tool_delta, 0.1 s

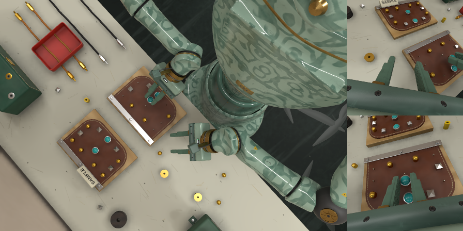R -80 1069 170, -58 65 -50, -66 -1 75, 21. L -1 1019 17, -77 64 -3, -3 1 100, 40. Base. Camera 1125, -1 99 10, 100 1 0

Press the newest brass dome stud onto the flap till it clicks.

R501501503500500500479 L500500500500500500500 B500500500
